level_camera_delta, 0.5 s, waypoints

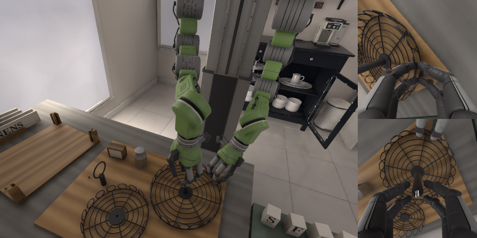R 43 490 369, 0 100 0, 63 0 -77, 27, tips 18 -21 146, 18 21 147, -18 20 147, -18 -21 146. L 172 581 434, -38 91 -18, 82 42 39, 0, tips 18 7 145, 18 -6 146, -18 -6 146, -18 8 146. Base. Camera 614, 3 59 81, 100 -6 0

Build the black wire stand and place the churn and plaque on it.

R519500495500367500501i500500500m500499500r500500500 L500499500500500501500t499488494i500526484m500526484r500481491 B500500500
